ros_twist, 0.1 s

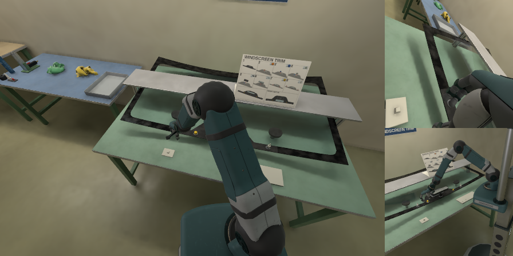R 589 243 1001, 0 0 -100, 92 39 0, 40, tips 15 19 124, 24 74 125, 6 74 125. Base. Camera 17 169 1749, 64 -3 -77, -5 -100 0

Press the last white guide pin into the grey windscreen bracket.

finished: true
